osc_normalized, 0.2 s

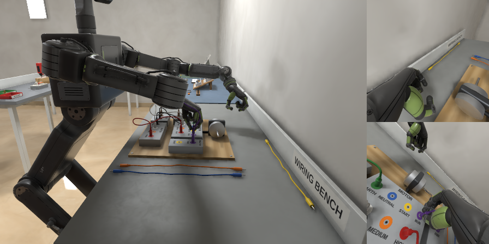R 409 48 69, 8 -9 -99, 100 0 8, 2, tips 15 39 124, 24 56 125, 6 56 125, -10 43 56, -22 42 51. L 611 212 93, -23 -42 -88, -88 48 0, 15, tips 17 -26 107, 17 -68 108, 6 -43 74, -10 -40 66, -22 -39 60. Base. Camera 429 -852 407, -6 94 -33, 100 7 0

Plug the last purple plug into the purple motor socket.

[-0.007, -0.003, -0.033, -0.006, 0.004, 0.000, 1.00, 0.000, 0.000, 0.000, 0.000, 0.000, 0.000, 0.000, 0.000, 0.000, 0.000, 0.000, 0.000, 0.000, 0.000, 0.000, 0.000, 0.000, 0.000, 0.000, 0.000, 0.000, 0.69, 0.000, 0.000, 0.000, 0.000, 0.000, 0.000, 0.000, 0.000, 0.000, 0.000, 0.000, 0.000, 0.000, 0.000, 0.000, 0.000, 0.000, 0.000]
